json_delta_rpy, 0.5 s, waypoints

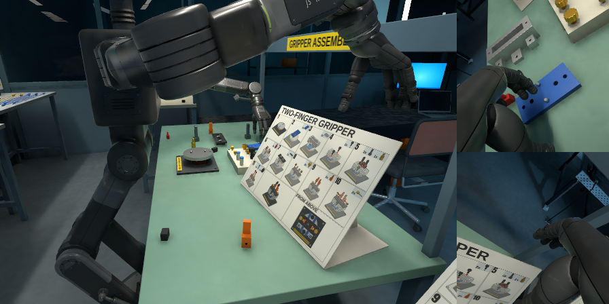R 510 -418 330, 0 0 -100, 100 0 0, 96, tips 15 -12 123, 21 106 124, 4 106 125, -13 107 122, -28 104 102. L 516 309 53, 0 0 -100, -13 99 0, 71, tips 15 -4 124, 24 -90 125, 6 -91 125, -10 -40 66, -21 -39 60. Base. Camera 123 -885 429, 18 92 -35, 98 -20 0

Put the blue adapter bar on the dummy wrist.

{"right": {"position": {"x": -0.1, "y": -0.3, "z": -0.1}, "rotation": {"roll": 0.0, "pitch": 0.0, "yaw": -0.1}}, "left": {"position": {"x": -4.9, "y": -50.3, "z": -11.3}, "rotation": {"roll": 0.5, "pitch": -0.4, "yaw": 3.5}, "thumb": {"thumb_x": 0.0, "thumb_y": 0.6, "thumb_z": -0.1}, "index": {"index_x": 0.1, "index_y": -0.3, "index_z": 0.0}, "middle": {"middle_x": 0.0, "middle_y": -0.8, "middle_z": 0.0}, "ring": {"ring_x": -0.1, "ring_y": 0.0, "ring_z": 0.5}, "little": {"little_x": 0.1, "little_y": 0.3, "little_z": 0.1}}, "base": {"forward": -0.8, "left": -0.1, "turn_left": 0.0}}
